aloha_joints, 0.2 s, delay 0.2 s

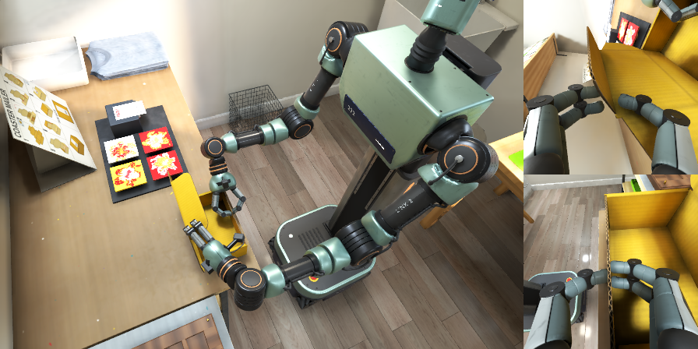R joints 14 1 81 53 -91 5, 504 -62 44, 4 79 -61, 100 -5 0, 0, tips 0 -9 128, 12 6 129, -12 6 130. L joints 33 0 69 71 -77 -68, 653 26 219, 29 -92 -26, -16 22 -96, 18, tips 0 18 130, 12 -19 131, -12 -16 130. Torso joints 746. Base. Camera 700 420 1028, -30 -49 -82, -90 43 7
[0.573, 0.009, 1.212, 1.247, -1.341, -1.195, 0.14, 0.000, 0.018, 0.130, 0.012, -0.019, 0.131, -0.012, -0.016, 0.130, 0.248, 0.022, 1.405, 0.929, -1.587, 0.092, 0.00, 0.000, -0.009, 0.128, 0.012, 0.006, 0.129, -0.012, 0.006, 0.130, 0.746, 0.000, 0.000, 0.000]

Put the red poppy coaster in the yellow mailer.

[0.551, 0.133, 1.387, 1.295, -1.448, -0.793, 0.27, 0.000, 0.027, 0.130, 0.012, -0.026, 0.131, -0.012, -0.026, 0.131, 0.320, 0.035, 1.320, 0.941, -1.575, 0.082, 0.00, 0.000, 0.003, 0.120, 0.012, -0.005, 0.124, -0.012, -0.005, 0.123, 0.746, 0.000, 0.000, 0.000]
